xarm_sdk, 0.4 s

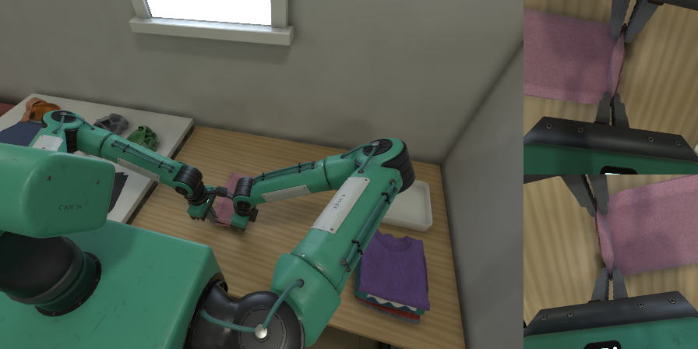R 436 -45 34, 0 20 -98, 100 0 0, 8. L 435 58 34, 0 -20 -98, -100 0 0, 5. Base. Camera 16 -287 871, 60 22 -77, 28 -96 -5
right.set_servo_cartesian([435.5, -44.8, 34.0, 179.8, -11.6, 90.0])
right.set_gripper_position(59)
left.set_servo_cartesian([435.2, 58.4, 34.5, -179.9, -11.7, -90.2])
left.set_gripper_position(35)
base.move(0.0, 0.0, 0.0)

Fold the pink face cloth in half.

right.set_servo_cartesian([454.7, -44.1, 61.9, 183.3, -11.5, 89.2])
right.set_gripper_position(35)
left.set_servo_cartesian([454.0, 59.4, 63.0, -183.6, -11.8, -89.5])
left.set_gripper_position(0)
base.move(-0.1, -0.1, 0.0)
